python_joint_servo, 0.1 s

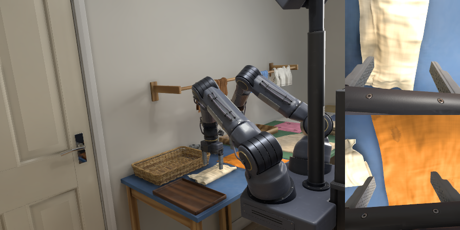R joints -32 62 -68 89 44 58 -38, 520 -277 108, 0 0 -100, -3 -100 0, 92. L joints -23 63 8 78 -31 54 -41, 506 -46 70, 0 0 -100, -100 -1 0, 94. Torso joints 523. Base. Camera -471 996 631, 75 -63 -20, -65 -75 -9
right.servo_j([-0.558, 1.077, -1.195, 1.550, 0.760, 1.011, -0.661])
right.gripper.move(0.092)
left.servo_j([-0.402, 1.097, 0.132, 1.354, -0.541, 0.937, -0.712])
left.gripper.move(0.094)
torso.move(0.523)
base.move(0.000, 0.000, 0.000)

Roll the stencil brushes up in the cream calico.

right.servo_j([-0.527, 1.038, -1.204, 1.577, 0.738, 0.999, -0.711])
left.servo_j([-0.424, 1.155, 0.129, 1.311, -0.543, 0.924, -0.692])
